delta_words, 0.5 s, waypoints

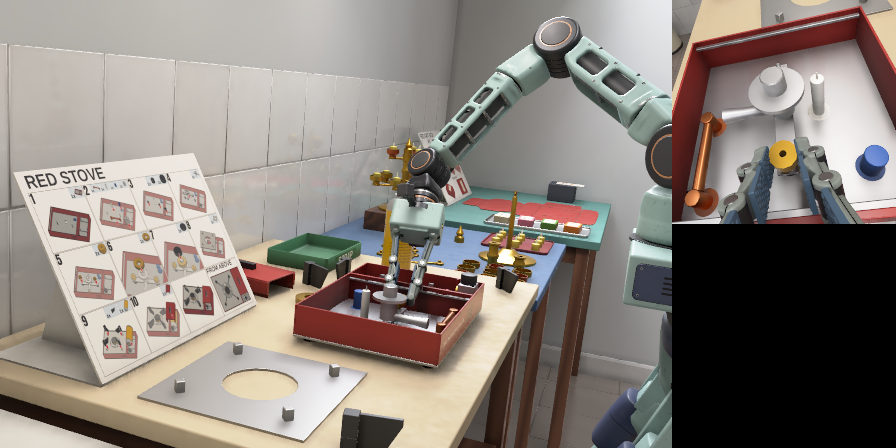R 147 358 1247, -19 71 -68, -96 0 27, 24. Base. Camera 1236, 2 19 98, 100 -8 0

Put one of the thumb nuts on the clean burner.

R left 1 up 4 near 3 tipaway 7 tipright 2 open 10 B500500500
